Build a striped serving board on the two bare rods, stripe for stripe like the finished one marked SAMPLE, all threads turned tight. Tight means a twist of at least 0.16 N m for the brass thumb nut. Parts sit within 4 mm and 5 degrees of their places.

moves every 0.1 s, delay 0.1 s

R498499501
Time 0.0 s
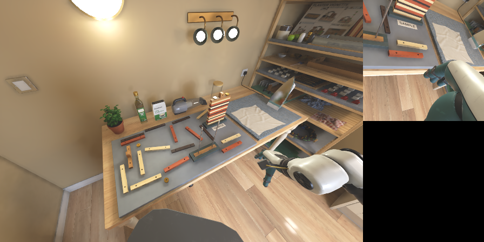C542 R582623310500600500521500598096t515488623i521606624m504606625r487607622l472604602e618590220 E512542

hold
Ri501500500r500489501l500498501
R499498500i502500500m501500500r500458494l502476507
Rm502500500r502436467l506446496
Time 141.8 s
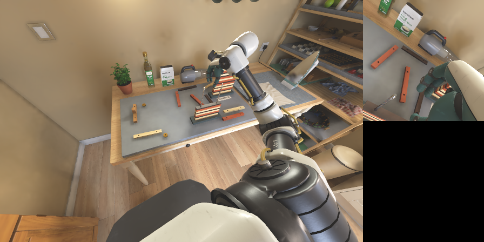C550 R540586390498600499472500596035t515522624i524572625m506572625r490541566l479539560e578589317 E471549

R479509538500516499500
R470527534500523499500
R463544523500531498500
R462557513500536498500
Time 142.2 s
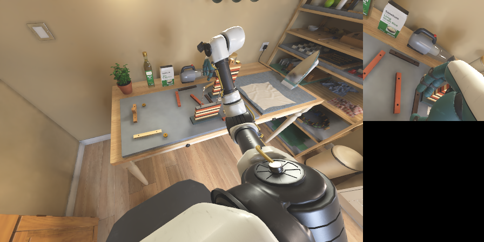C551 R532591403497600499494501600035t515522624i524572625m506572625r490541566l479539560e547598323 E471549

R465565509501538498500
R473570510501539498500
R481574511500539498500
R488575510500538498500
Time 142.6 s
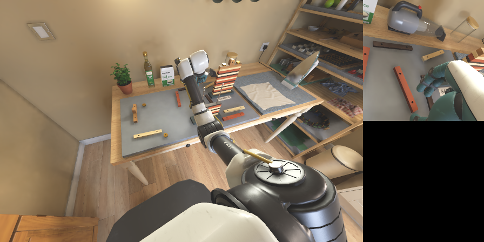C551 R520615408498600500543501590035t515522624i524572625m506572625r490541566l479539560e525605317 E471549

R494572506501536498500
R497564502501531498500
R500549498501524499500
R500531497501515499500
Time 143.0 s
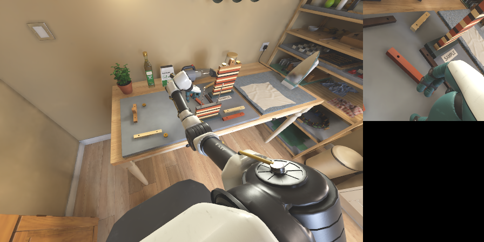C551 R518642411499600500578501563035t515522624i524572625m506572625r490541566l479539560e517603317 E471549

R501514497
hold
R500499498500500500500
hold
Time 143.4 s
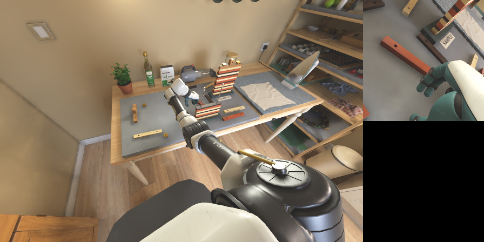C551 R518648410500600500583500555035t515522624i524572625m506572625r490541566l479539560e516602317 E471549

hold
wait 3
R501498498
hold
hold
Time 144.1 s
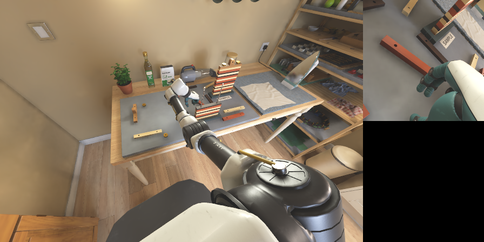C551 R518648410500600500583500555035t515522624i524572625m506572625r490541566l479539560e516602317 E471549

hold
B502497500
B508487500
B516474500
B523462500
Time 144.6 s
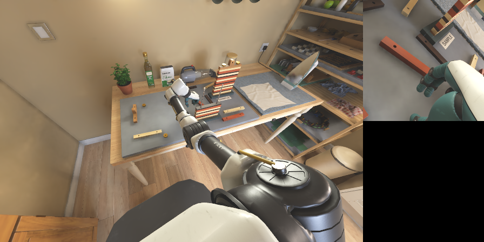C550 R519647411500600501583499555035t515522624i524572625m506572625r490541566l479539560e519602322 E471549

B527456500
B527456501
B522464501
B514476500
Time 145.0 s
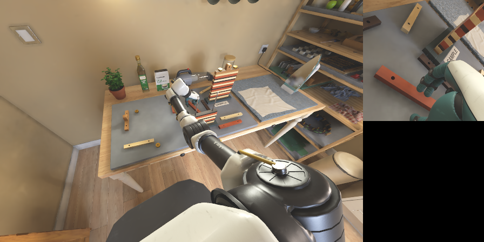C551 R518649409500600499583501555035t515522624i524572625m506572625r490541566l479539560e515602315 E471549

hold
hold
hold
R500498500
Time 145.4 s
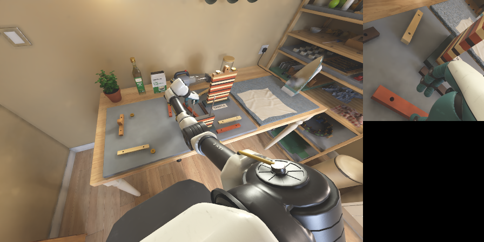C551 R518647409500600500583500555035t515522624i524572625m506572625r490541566l479539560e516603316 E471549

hold
hold
hold
hold
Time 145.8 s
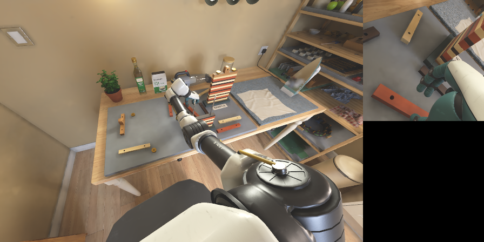C551 R518648410500600500583500555035t515522624i524572625m506572625r490541566l479539560e516602317 E471549

hold
hold
hold
R498504498
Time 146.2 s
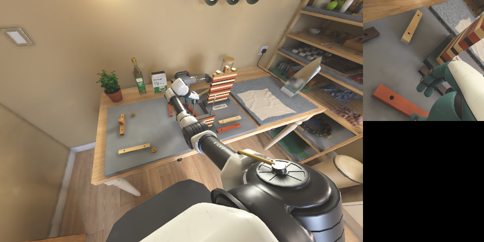C551 R518648410500600500583500555035t515522624i524572625m506572625r490541566l479539560e516602317 E471549

R496509498
R496515497
R497516498t500505500i500495500m500495500
R499515498t500502500i500499500m500499500
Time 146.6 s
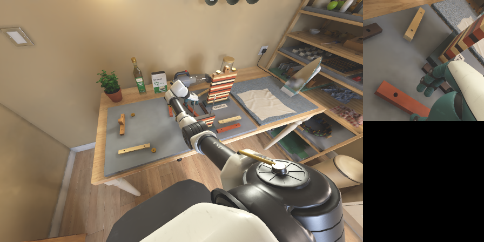C551 R517652410500600500583500555035t515522624i524572625m506572625r490541566l479539560e515602317 E471549

R499511498t501508498i499497499m500497499r500500498l500501499
R500505499t500504500i500496500m500496500r500499500l500501500
Ri500496500
R500498499r500500501
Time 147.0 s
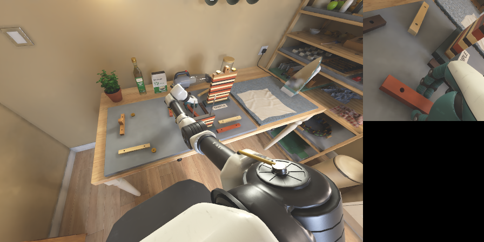C551 R517657410500600500583500555024t515528624i524567625m506567625r490540566l478539559e515602317 E471549

Rt500502500i500496500m500496500
Rt500503500m500496500
Rt500504500i500496500m500495500
Rt500503499i500499499m500499499
Rt501511497i499496499m500496498r500500497l501500498
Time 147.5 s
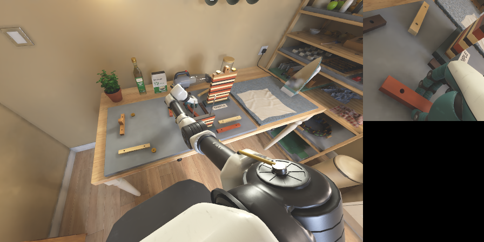C551 R517657410500600500583500555019t515529625i524563625m507563626r490540566l478540560e515602317 E471549

Rt502519493i498492497m499492496
Rt502520493i498491497m499491496r500500497l501500497
Ri499490497m499490496r500500497
Ri499489497r500500497l500500498
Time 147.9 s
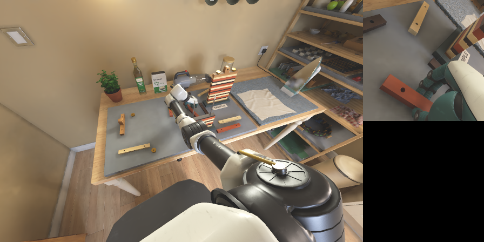C551 R517657410500600500583500555017t516532623i523563625m506563625r490540563l479540557e515602317 E471549

Rt501518494r500500497l500500498
Rr500500497l500500498
hold
R500491498r500501497l500501498
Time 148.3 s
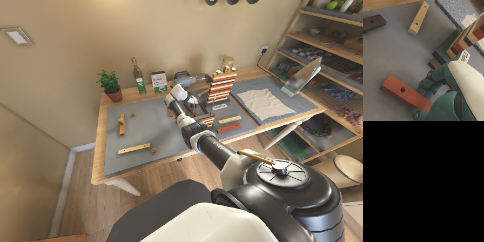C551 R517657410500600500583500555017t515531624i524563625m506563625r490540560l479540555e515602317 E471549

R500480498500499500500
R498467495500496500500
R496460489500489500500r499501498l500501498
R494457484500484500500
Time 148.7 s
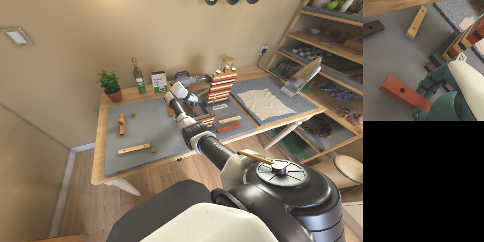C551 R517649409500600500581500558017t515531624i524563625m506563625r491541558l479541553e517605315 E471549

R493455479500478500500
R492451477500472500500r500502499
R492447477500467500500
R493443481500464499500
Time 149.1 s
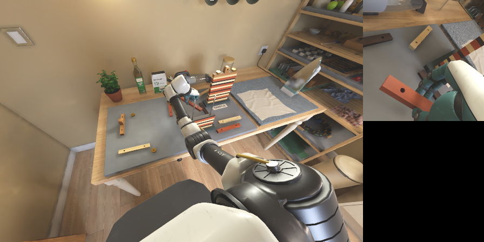C551 R514632402500600501559500581017t515531624i524563625m506563625r490543556l478542551e521613309 E471549

R495438487499462500500
R497433494499460500500
R499429501500459500500
R502429506500461500500
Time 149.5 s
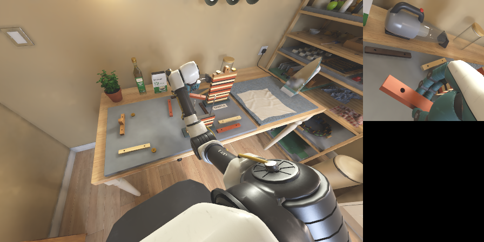C551 R512609398500600500513500599017t515531624i524563625m506563625r490543556l478542551e528608315 E471549

R505432508500466500500
R508445507500475500500
R508463504500484501500
R505481501
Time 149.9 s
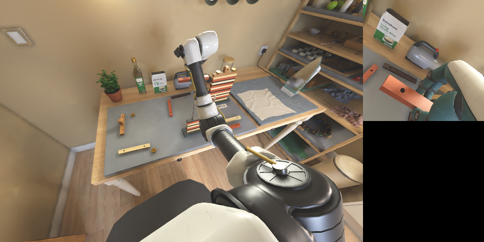C551 R514586400501600500472500596017t515531624i524563625m506563625r490543556l478542551e535595326 E471549

hold
R499498499500500500500
R499498499
hold
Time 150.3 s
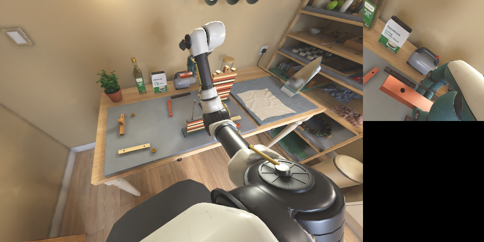C551 R515584401500600500468500595017t515531624i524563625m506563625r490543556l478542551e535594327 E471549

hold
B494501500
B481505500
B465509500
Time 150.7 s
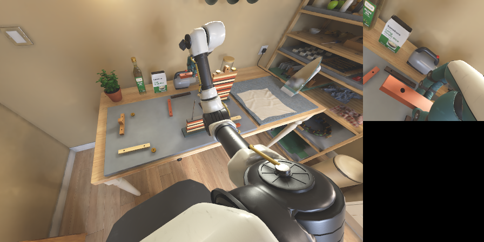C551 R516584400500600499469501595017t515531624i524563625m506563625r490543556l478542551e536594324 E471549

B453512500
B446513500
B445514499
B450513499
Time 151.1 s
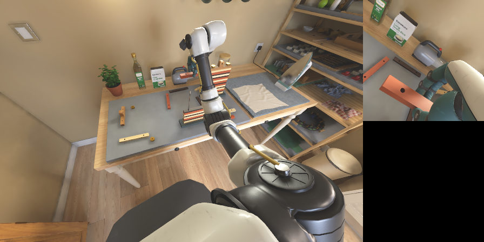C550 R516583400500600501469499595017t515531624i524563625m506563625r490543556l478542551e536594327 E471549

B461510500
B477505500
hold
hold
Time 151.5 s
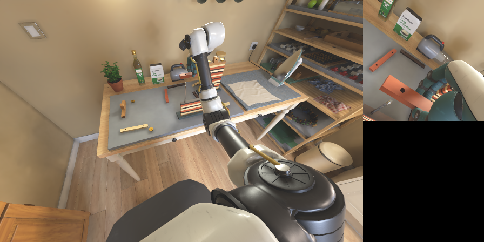C550 R515583402500600501469499595017t515531624i524563625m506563625r490543556l478542551e535594329 E471549

hold
hold
hold
hold
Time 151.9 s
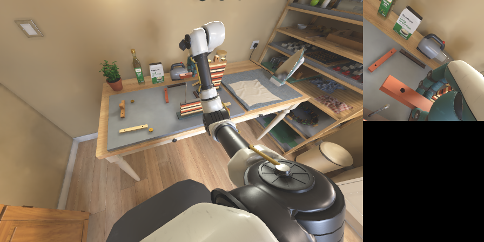C551 R515584401500600500469500595017t515531624i524563625m506563625r490543556l478542551e536594326 E471549

hold
hold
hold
hold
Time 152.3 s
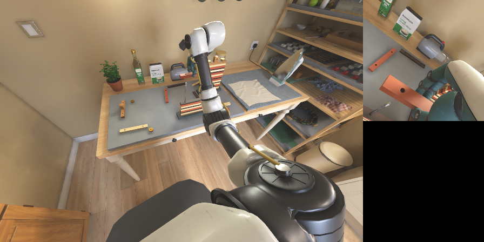C551 R515584401500600500469500595017t515531624i524563625m506563625r490543556l478542551e536594327 E471549

hold
R502504492501499501500
R503511487502499501500
R503514488502499501500
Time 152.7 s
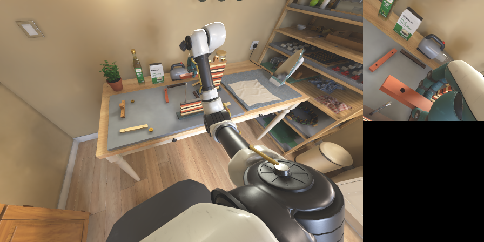C551 R516586399499600501468499595017t515531624i524563625m506563625r490543556l478542551e539597325 E471549

R501511494
R500508498
R499507499
R499506499
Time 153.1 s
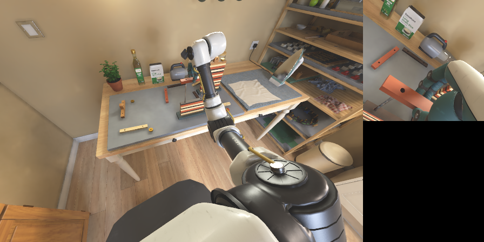C551 R516590398499600502467498595017t515531624i524563625m506563625r490543556l478542551e541600322 E471549

R499505498
R500502498
hold
hold
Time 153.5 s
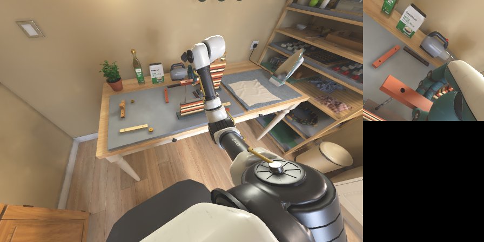C551 R516592398499600502467498595017t515531624i524563625m506563625r490543556l478542551e542601322 E471549

hold
R499498500499500500500
R499501501497500499500
R499517501
R499533500
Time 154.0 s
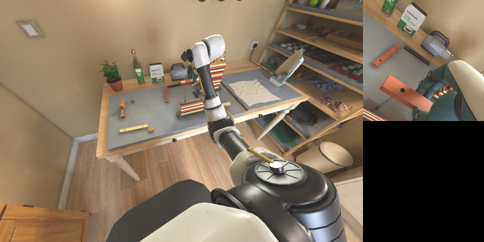C551 R516594399499600499467500595017t515531624i524563625m506563625r490543556l478542551e541601322 E471549

R499529499
hold
Rt500518494i498489496
R499498498
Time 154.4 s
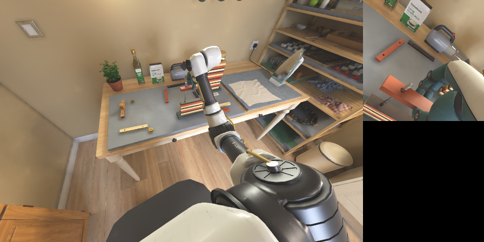C551 R516602399500600499467501595017t515531624i523563625m506563625r490543556l478542551e543605319 E471549

hold
R500505498501500500500
R500517497502500501500
R500529496502500501500
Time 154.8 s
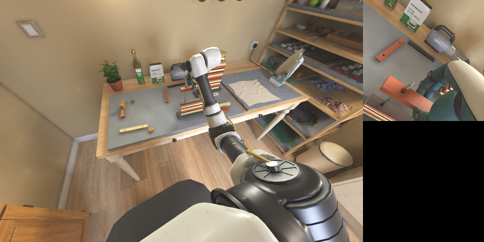C551 R516605398499600500468499595017t514531624i523562625m506563625r490543556l478542551e544607317 E471549

R500535497
R500535498
R500534499
R499529499
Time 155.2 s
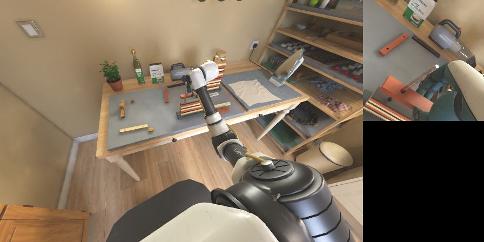C551 R516619398498600501468498595017t514531624i523562625m506563625r490543556l478542551e547613310 E471549

R499521499
R500512498t501509497i500495498m500495498
R500505498t500501500i500499500m500500501
Rt500498500i500502500m500502500
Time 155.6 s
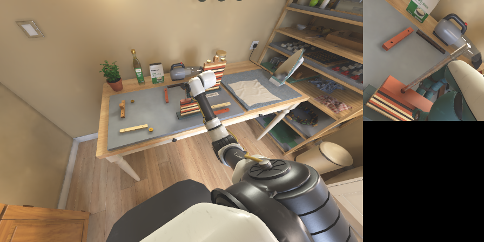C551 R516626398499600501468498595018t514530624i523563625m506563625r490543556l478542551e547615308 E471549

Rt500496500i500504500m500504500
Rt500495500i500506500m500506499r500499502l500499501
Rt501495500i500506500m500506500r500496503l500498504
Rm500504500r500499505l500499503
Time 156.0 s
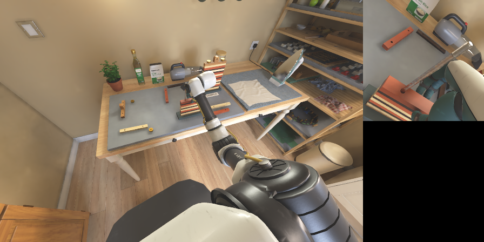C551 R516626398499600501468498595029t514525624i523569625m506569625r490542557l478541553e547615308 E471549

Rr500499504l501499505
Rr500500506
Rr500499505l501499504
hold
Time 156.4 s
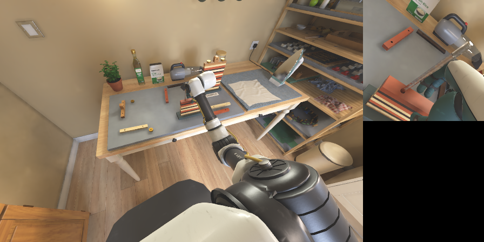C551 R516626398499600501467498595032t515523624i523570625m506571625r490540564l479539558e547615308 E471549

Rr500500502
Rl500500501
R500496499t500498500i501501500m500501500
R500487498
R501477496
R504472485
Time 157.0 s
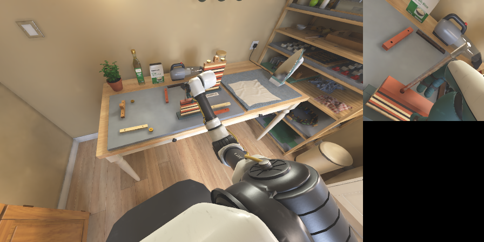C551 R516623398498600501468498595035t515522624i524571625m506572625r490540566l479539560e548614309 E471549

R508476473
R512482462
R515489459
R519497465500500500500
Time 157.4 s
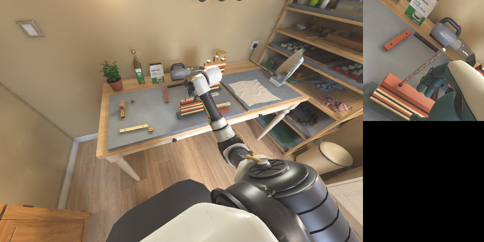C551 R520615388499600502468498595035t515521624i524571625m506572625r490540566l479539560e560614305 E471549

R523504477
R531510491
R539515500499501500500
R547519507
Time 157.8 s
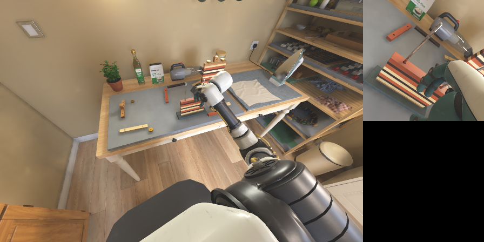C550 R530618381499600502468498595035t515521624i524571625m506572625r490540566l479539560e585604298 E471549

R553522513499502500500
R555524520
R556525528500503500500
R552525535500504499500
